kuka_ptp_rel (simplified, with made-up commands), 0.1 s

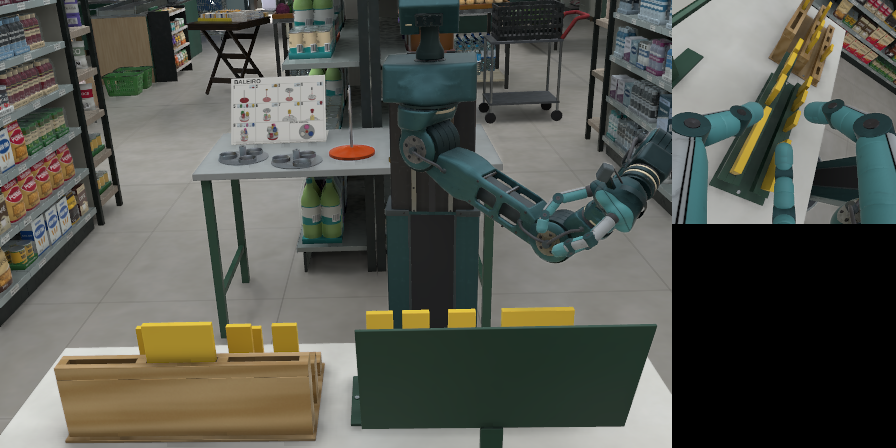R joints -57 60 87 -77 -110 150, 453 228 1200, 16 -82 -55, -98 -17 -3, 43, tips 0 -30 152, 26 15 152, -26 15 152. Torso joints 631. Base. Camera 1604 69 1696, -91 -17 -37, -16 99 -5

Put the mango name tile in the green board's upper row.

PTP_REL {A1 0.73, A2 1.75, A3 -4.46, A4 0.96, A5 0.39, A6 2.72}
GRIP(43.0)
